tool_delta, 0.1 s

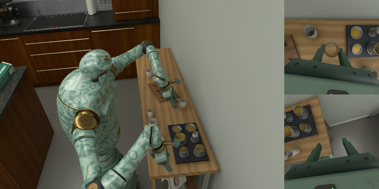R 69 868 595, 36 93 2, 5 0 -100, 69. L 154 913 1065, 43 90 -8, -18 0 -98, 44. Base. Camera 1028, -4 62 79, 100 6 0

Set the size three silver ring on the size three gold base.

R500500500 L504554502498500504490 B500500500
